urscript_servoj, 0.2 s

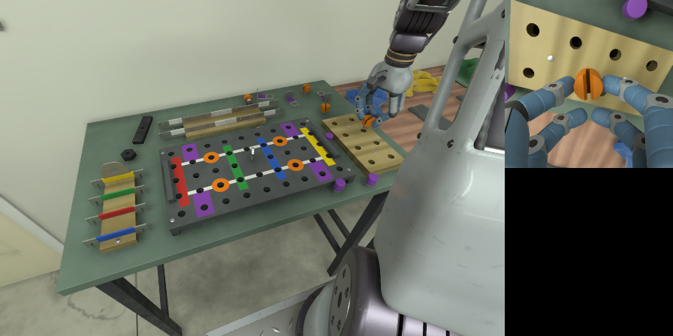R joints 40 25 106 0 49 -57, 703 -338 76, 1 -1 -100, 96 29 1, 24, tips 18 -20 146, 18 20 147, -18 10 143, -18 -10 143. Torso joints 373. Camera 300 163 461, 64 -23 -73, -34 -94 0
servoj([0.6924, 0.4304, 1.8432, 0.0005, 0.8559, -0.9901])
rq_move(207)
set_thumb([0.018, -0.020, 0.146])
set_index([0.018, 0.020, 0.147])
set_middle([-0.018, 0.010, 0.143])
set_ring([-0.018, -0.010, 0.143])
set_torso([0.373])

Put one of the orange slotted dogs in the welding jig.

servoj([0.6074, 0.3460, 1.9798, 0.0052, 0.8128, -0.8260])
rq_move(237)
set_thumb([0.018, -0.013, 0.144])
set_index([0.018, 0.010, 0.143])
